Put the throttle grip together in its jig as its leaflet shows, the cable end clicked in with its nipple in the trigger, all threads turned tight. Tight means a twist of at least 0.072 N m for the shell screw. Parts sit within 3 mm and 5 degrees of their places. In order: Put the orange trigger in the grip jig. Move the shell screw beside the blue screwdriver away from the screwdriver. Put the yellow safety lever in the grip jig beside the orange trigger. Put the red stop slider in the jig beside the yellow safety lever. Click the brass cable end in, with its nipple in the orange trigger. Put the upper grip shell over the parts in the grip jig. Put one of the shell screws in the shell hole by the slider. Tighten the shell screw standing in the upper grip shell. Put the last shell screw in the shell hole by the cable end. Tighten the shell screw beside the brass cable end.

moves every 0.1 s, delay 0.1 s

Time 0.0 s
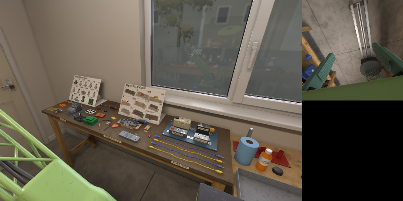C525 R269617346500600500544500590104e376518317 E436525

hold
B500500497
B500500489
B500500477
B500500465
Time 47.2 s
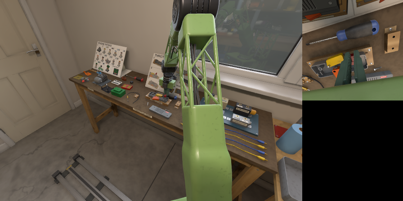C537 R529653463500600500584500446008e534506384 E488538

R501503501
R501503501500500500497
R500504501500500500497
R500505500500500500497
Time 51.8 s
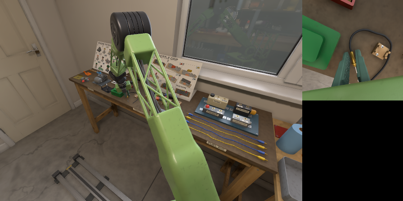C537 R451663475516596522596480519015e480523386 E488538

hold
hold
hold
hold
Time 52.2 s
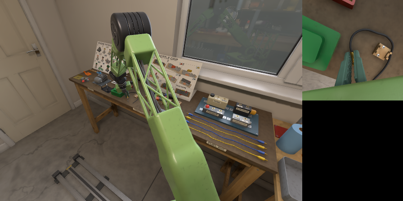C537 R451663475515597522596481519008e481523386 E488538

hold
hold
R502496500500499500500
R505491500499497500500
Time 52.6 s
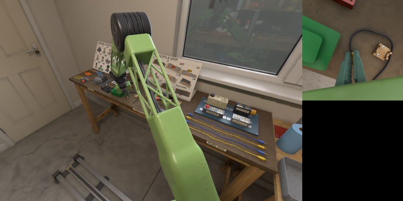C537 R452663475515596522596481519007e481523386 E488538

R512484499497494502500
R520480499494490503500
R527478498492486505500
R530480498492484506500
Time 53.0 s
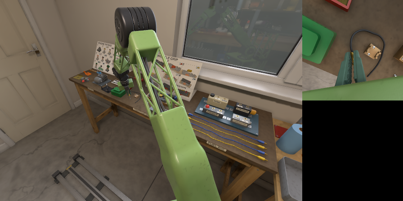C537 R457657475511598519594484529007e486519385 E488538

R531481498492483508500
R531483498493483509500
R531489499495483510500
R531494498496482511500
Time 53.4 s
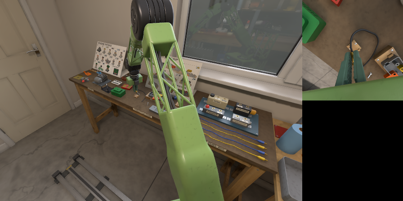C537 R471648473494600507584501555007e505511384 E488538

R531500499497482512500
R530501499498483513500
R527503499499485512500
R523506500501487510500
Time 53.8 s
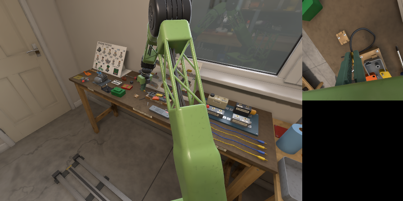C537 R484648473475597500565517574007e519511388 E488538

R516507499501491507500
R508507499500496504500
R503506500499498501500
hold
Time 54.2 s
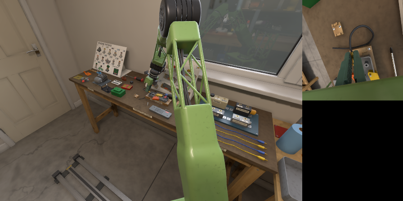C537 R490651473467594497555522580007e523513390 E488538

R500500500500500500500
R500499499
hold
hold
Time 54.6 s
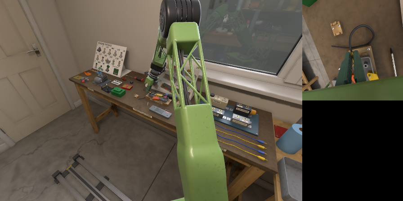C537 R490651473467594497555522581007e523513390 E488538

R500501500502500499500
R500502500503500498500
R500503500503500498500
R500505500
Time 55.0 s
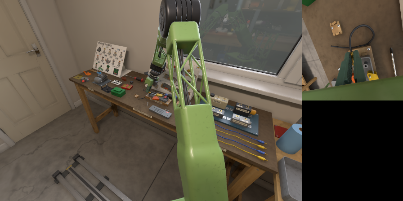C537 R490652473468595500555519581007e523513389 E488538

R500506500
R500506500
hold
hold
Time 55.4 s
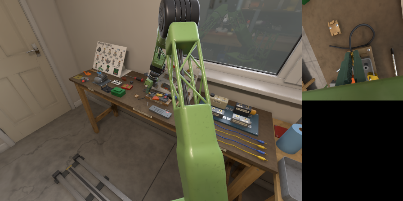C537 R490654473469595500555518581007e522513390 E488538

hold
R500500500500498500500
R500501500500497500500
R500505500
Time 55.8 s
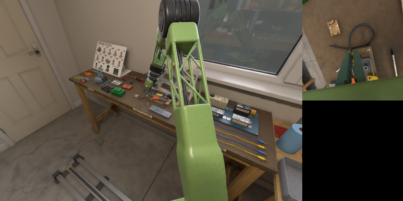C537 R490654473469595500554518582007e522514391 E488538

R499507500500499500500
R499510500
R499512500
R499514500
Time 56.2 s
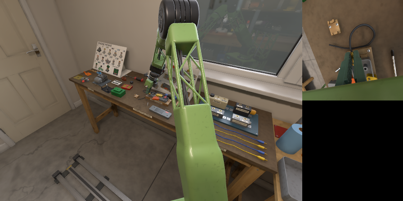C537 R490655473469595500553518583007e522514392 E488538

R499514500
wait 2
R499509500
R499506500
R500502500
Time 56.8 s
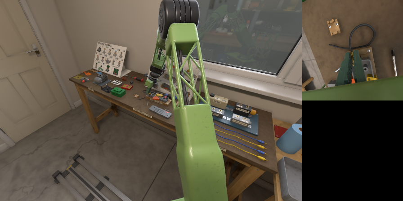C537 R490655473468595500553518583007e522514391 E488538

R500498500
hold
hold
R500500500500500500500
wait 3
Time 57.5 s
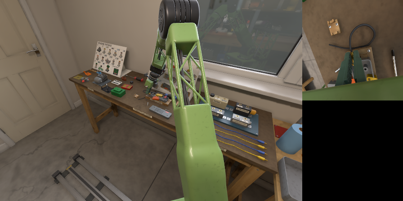C537 R490655473468595500553518583007e523514391 E488538

R500500500500500500513
hold
hold
hold
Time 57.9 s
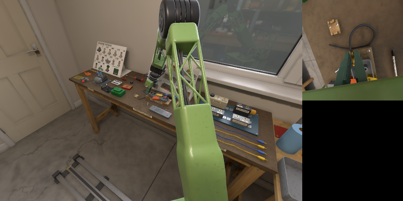C537 R490655473468595500553518583020e523514391 E488538

R500498500
R500494500500500499500
R501489499
R502483497501500499500
